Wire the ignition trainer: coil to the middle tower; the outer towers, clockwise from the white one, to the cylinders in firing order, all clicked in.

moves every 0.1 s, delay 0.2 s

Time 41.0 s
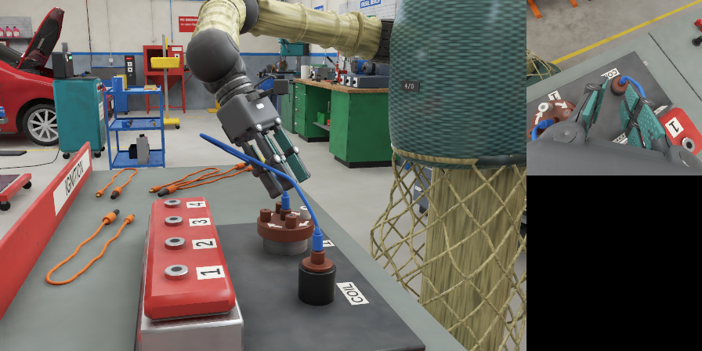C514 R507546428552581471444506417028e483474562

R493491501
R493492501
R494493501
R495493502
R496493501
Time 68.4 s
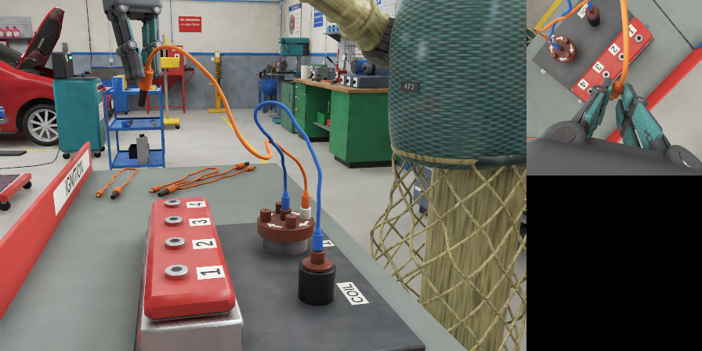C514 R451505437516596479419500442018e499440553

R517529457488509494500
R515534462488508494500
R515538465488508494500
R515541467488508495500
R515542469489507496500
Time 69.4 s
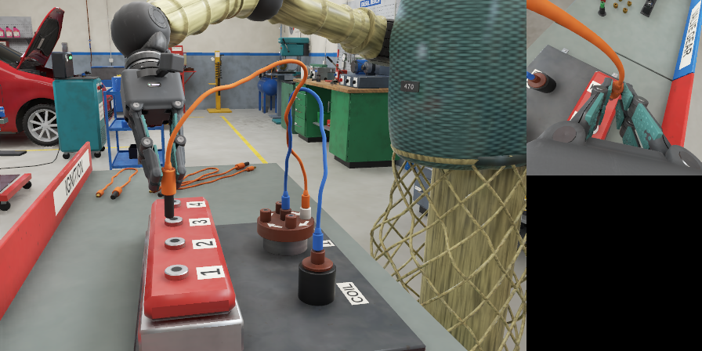C514 R466542398522578441406500465018e499470540

R501515499
R500508500
hold
hold
hold
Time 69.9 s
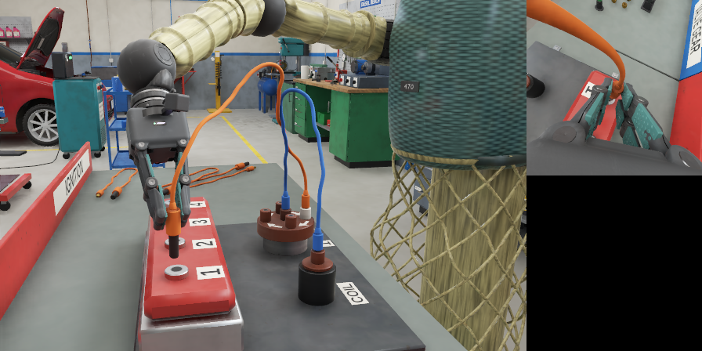C514 R467549397522577440406500465018e499475538

hold
hold
hold
R502505501499500499500
R502511502498500498500
R501511501498500499500
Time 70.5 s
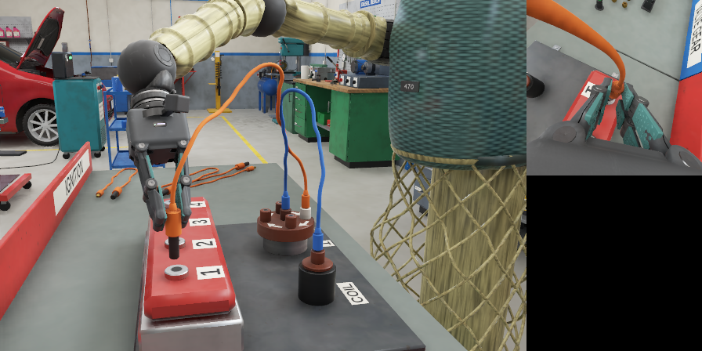C514 R467550397523577440406500465019e499476538

R500508500
R501506500
R501506500
R500505501
hold
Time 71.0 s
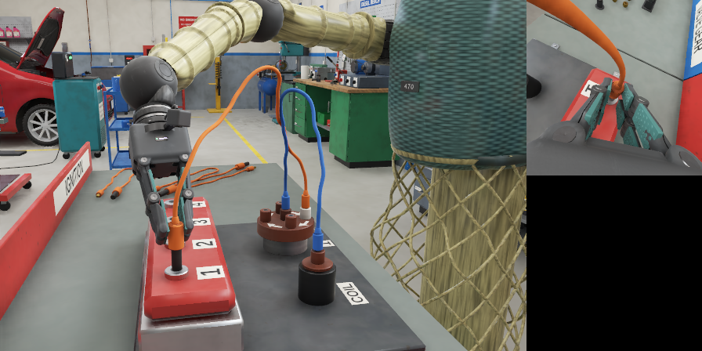C514 R467554397523575438406500465019e498478539

hold
hold
R501504500
R501508500
R501511500e499511499
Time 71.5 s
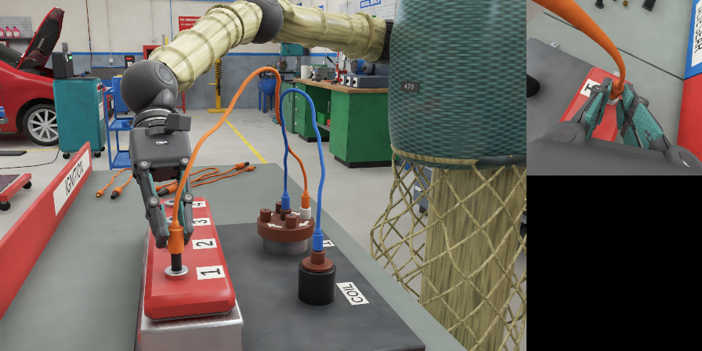C514 R467556397523576439406500465019e498479539

R501513500501500500500
R501514499502500500500
R502514499
R502517498503500501500
R502516498
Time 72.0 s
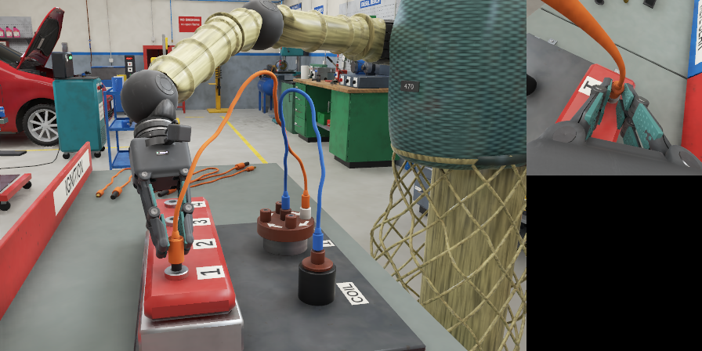C514 R467560397522576439406500465019e498483538

R502513498
hold
hold
R502504499501500500500
R501499500500500499500
R501498500
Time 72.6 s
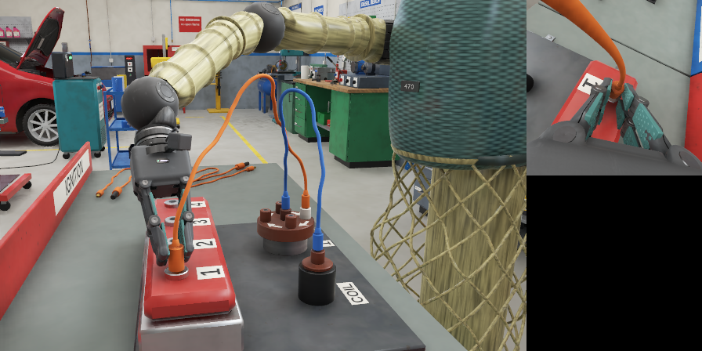C514 R467562397522576439406500466019e498484538

hold
R502498500499500500500
hold
hold
R501498500500499499511
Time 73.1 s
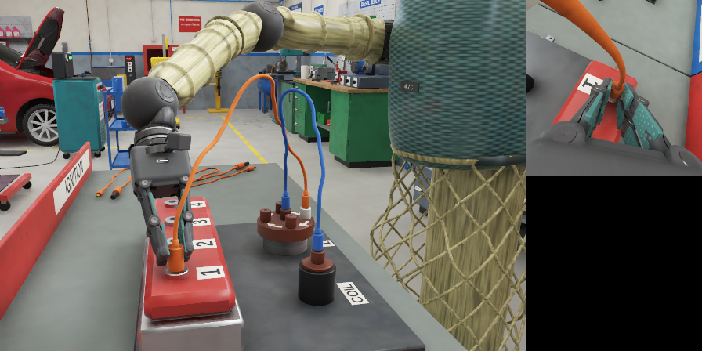C514 R467562397522576439406500466019e497484539

R501499500
R501500500
hold
hold
hold
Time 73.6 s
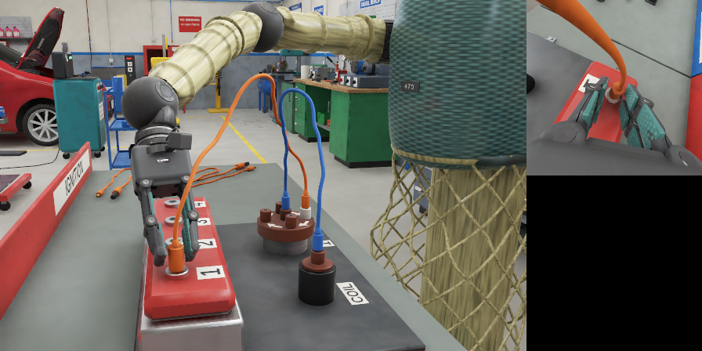C514 R467562397523576439406500465031e498484539

hold
hold
R498492504
R496484509
R494478516
R494478522
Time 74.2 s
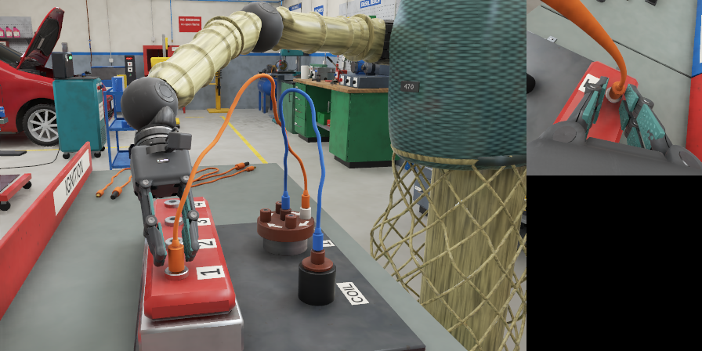C514 R467560398523576439406500465031e496481541

R490479532502498501500
R487482541504494501500
R485486545506490502500
R485492544507486503500
R486496539509484505500
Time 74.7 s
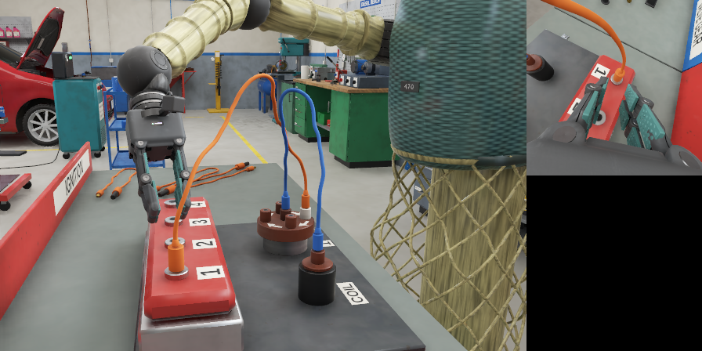C514 R462549414525578442408500460031e488467556

R487499536509483505500
R489499534509483506500
R489501534509484506503
R489502533508484507500e498495506
R489503533507484507500
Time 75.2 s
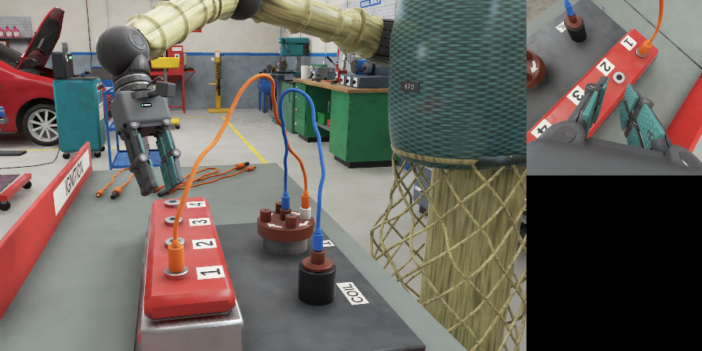C514 R455547435531588463424500436031e486463561

R489503534507484508500
R490504534507483508500
R491503533506483508500
R490504533506484509500
R490503533505484509500
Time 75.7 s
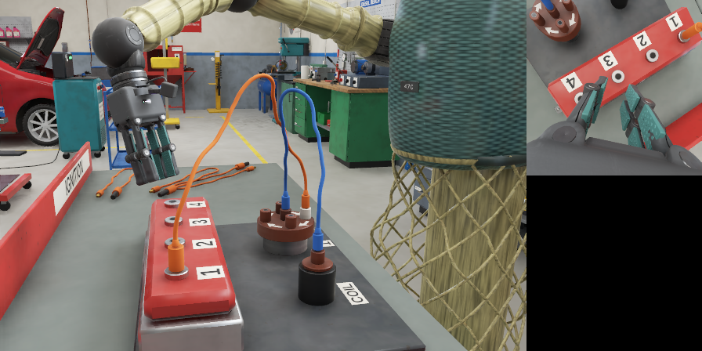C514 R450549455525595484449499414034e484457567

R491504534505484509500
R491503533504484509500e497485519
R492503533503485509500e496485521
R492503533502485510500
R492503534502484510500
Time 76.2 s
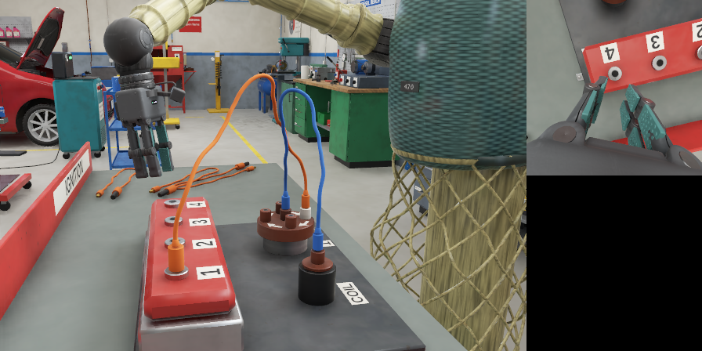C514 R445551471512599496473500404034e483448577

R492503534502484509500
R493503534501484509500
R492503534500485510500
R493503534499485510500e499484530
R493503535499484509500e498487532
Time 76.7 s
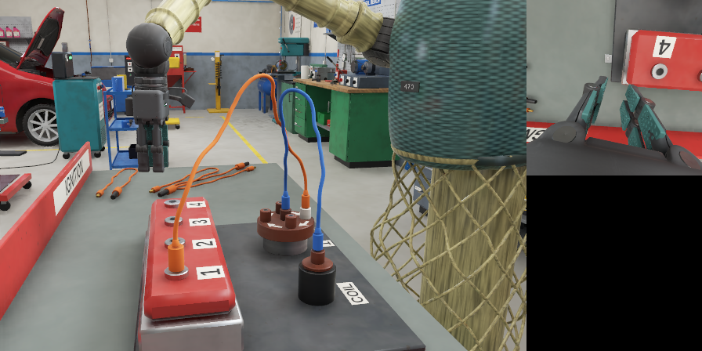C514 R441553490494600499503500400034e483438590

R493504535499484509500e499486532
R492503535498485509500e500486533
R492504535497485509500e500488535
R492503535497484509500e501489537
R493504535496484509500e501491538
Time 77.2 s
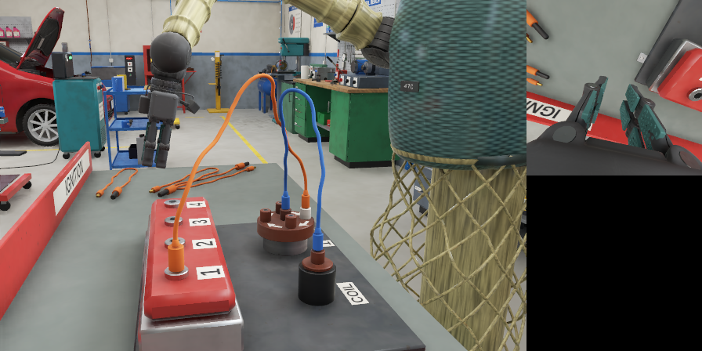C514 R438555509477597492532500405034e482430609

R493504536496484508500e501494541
R493504536495485508500e501497543
R493504536494485508500e501500546
R493504537494484507500e500505550
R493505537494485506500e500511553
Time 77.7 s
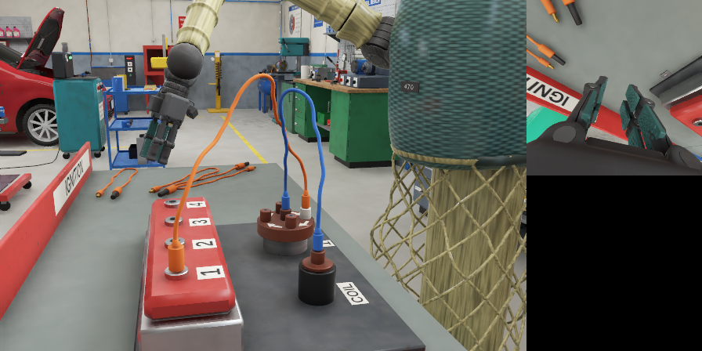C514 R433558531465590473561500421034e483428632

R492506536493485506500e502515555
R492507537493484506500e504517555
R493507537493484506500
R492507538492484506500
R491510538492485504500
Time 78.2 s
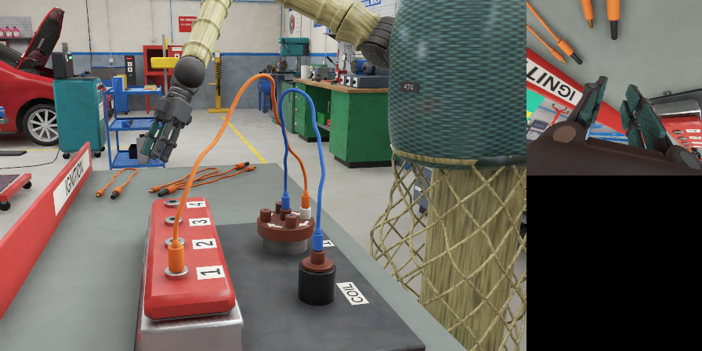C514 R430561549466582454580500440034e485435661

R491513539493487503500
R490514536494490503500
R493517529497494502500
R495520522499497501500
R497518512
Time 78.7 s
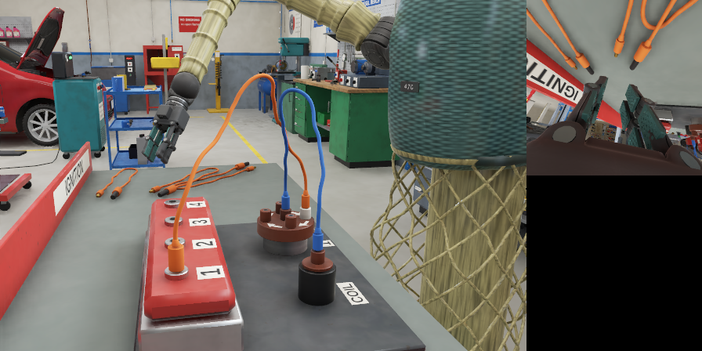C514 R426567569473572437592500460034e488434667

R499514504
R501507499500500500500
hold
hold
R500500500
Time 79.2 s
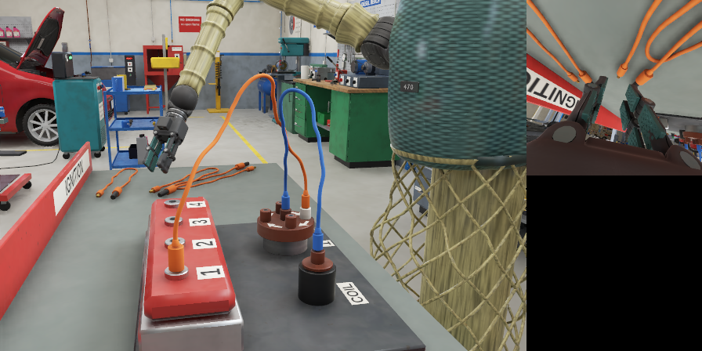C514 R425575574473572436593500462034e487440670

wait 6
R501499499
hold
hold
hold
R501507492499501500494
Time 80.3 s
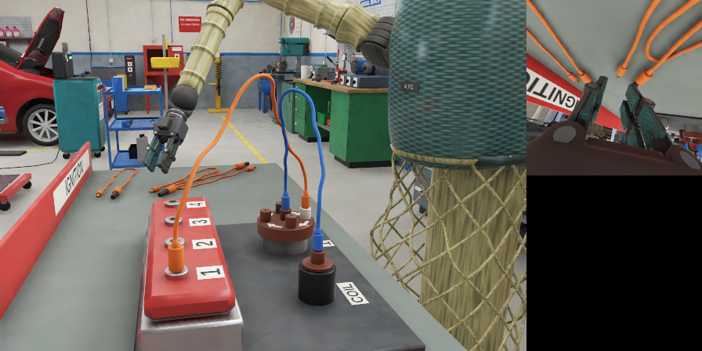C514 R425575574473572436592500462034e487440670

R501515486498503500500
R500522488498503501500
R500524494498503501500
R500519499
R501512500
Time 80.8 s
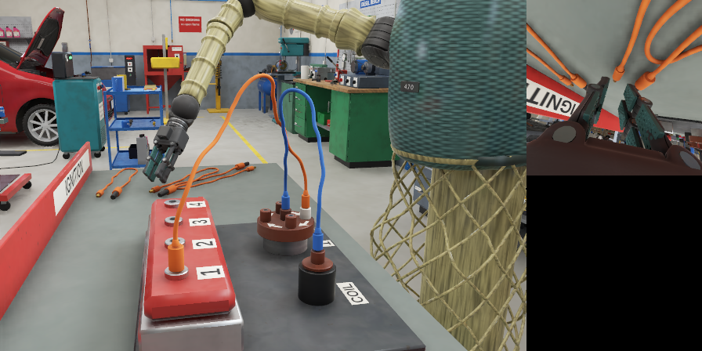C514 R424585569470570435591500458028e485461683

R502505498
R502502499
hold
R500500500499500500473
hold
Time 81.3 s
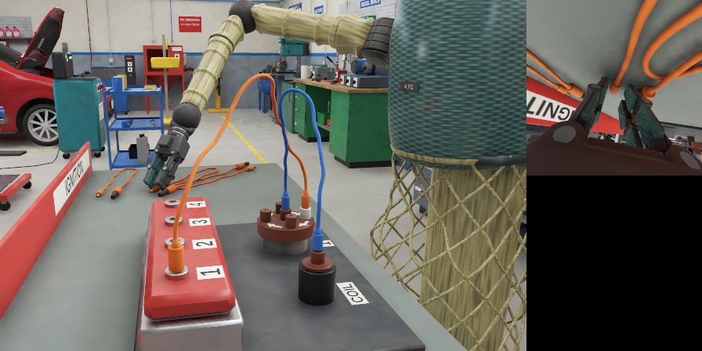C514 R425587569470570435591500458028e485467686

R500500500
hold
hold
hold
hold
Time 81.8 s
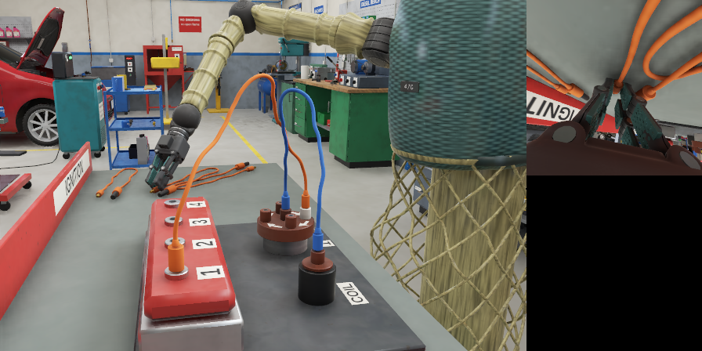C514 R425587569470569435591500458015e485468686

R500489499
R501477497
R505467491502501500500e503463487
R509460484504502499500e504457483
R513458478507505497500e503450472
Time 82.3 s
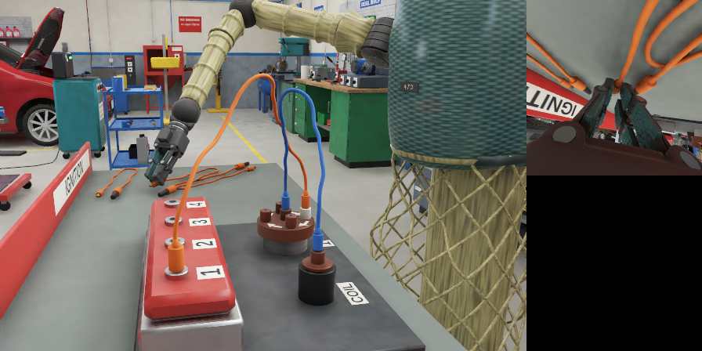C514 R425579568470570435590500457015e486459684

R516458472510507495500e503444460
R518460467512508494500e504445452
R519462465513509493500e505449449
R520464464513509492500e506456448
R520465462513509492500e506462449
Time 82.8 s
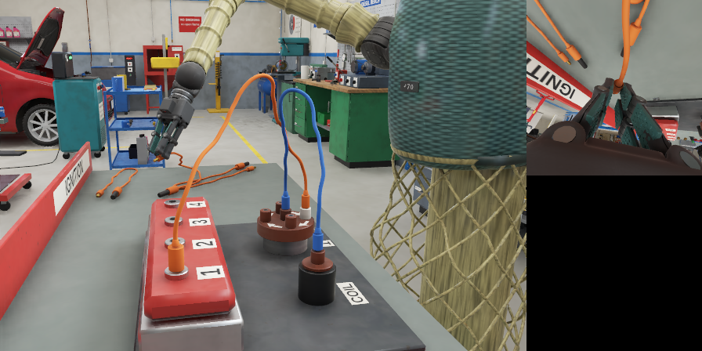C514 R433557553469582452584500446015e488432664

R520468462513509491500e505471452
R520469461512510491500e505478454
R521470460511510490500
R521471458511509490500
R522473457511509489500
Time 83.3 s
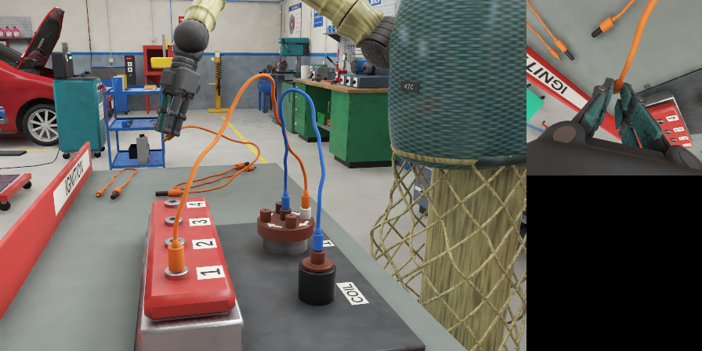C514 R444538531480596479572500430015e491417638

R522477456511510489500
R523481455510510488500
R523485454510510488500
R524489453510510487500e498513446
R524493453509510487500
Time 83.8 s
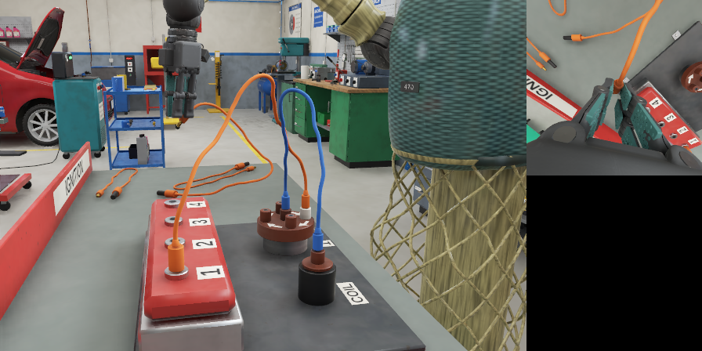C514 R456527506500600501558500418015e492415609

R523499454508510487500
R523503454507510487500
R522508455507510486500
R522512456507510486500e503532449
R522517457506510485500e503536451
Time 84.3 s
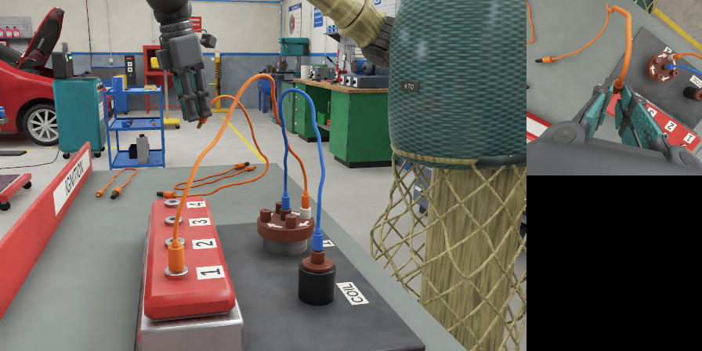C514 R467527484524596512543500410015e491427581

R524518459506510485500e502540457
R525520463505510486500
R528521465504510486500
R533522468503509486500
R537524473502508488500
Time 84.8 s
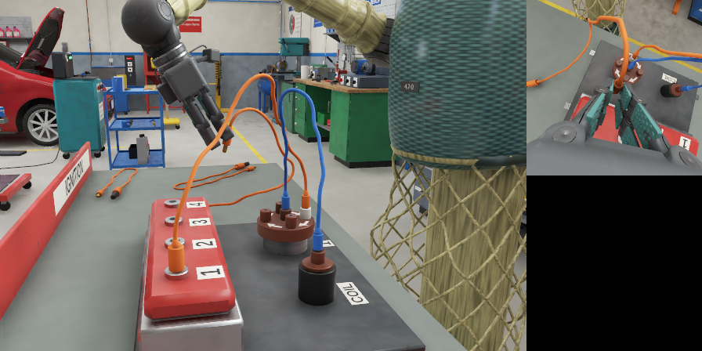C514 R480537462552584514526500403015e492448558

R539523481501506493500
R539520489501503497500
R534516497500501499500
R528513501
R520509503
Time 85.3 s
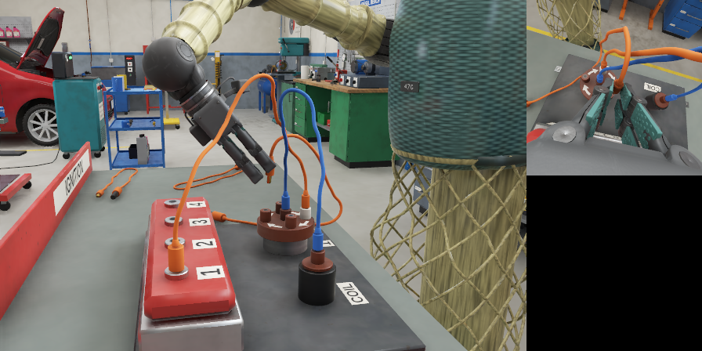C514 R501549452563577512518500402015e494457551

R514506503
R508502502
R503501501
R500500500
hold
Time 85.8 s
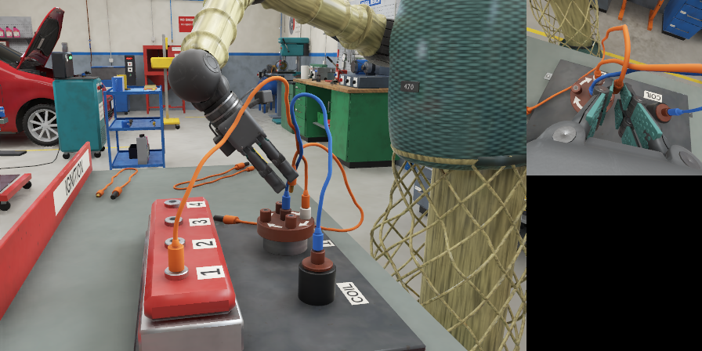C514 R506552453563577511518500402015e494455551

hold
hold
hold
hold
hold
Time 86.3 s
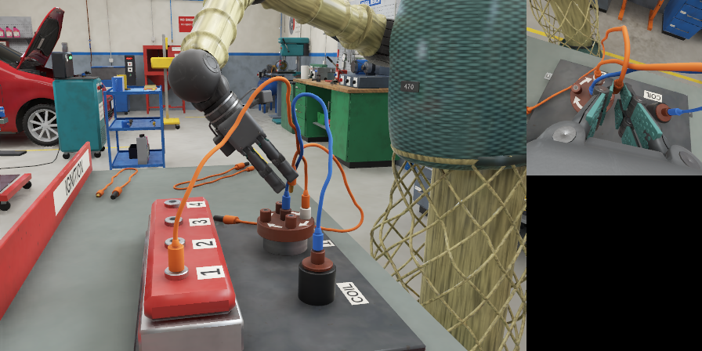C514 R506552453563577511518500402015e494456551

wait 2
R501507500500500499500
R501515501
R501521501501500498500
R501521501
R501517501
